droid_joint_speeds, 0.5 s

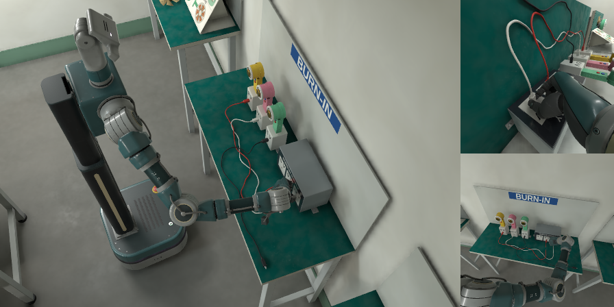R joints 20 52 -1 68 84 -75 -138, 561 -482 855, 69 -16 -71, -12 94 -33, 0, tips 23 38 123, 16 58 126, 6 45 63, -10 43 56, -22 42 51. Torso joints 711. Base. Camera 22 -1095 2396, 22 49 -84, 91 -42 0

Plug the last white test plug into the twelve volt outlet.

[-0.37, 0.01, 0.20, 0.36, -0.09, 0.31, 0.35, 1.00, 0.000, 0.000, 0.000, -0.002, -0.002, -0.001, 0.000, 0.000, 0.000, 0.000, 0.000, 0.000, 0.000, 0.000, 0.000, 0.000, 0.001, 0.000, 0.002]
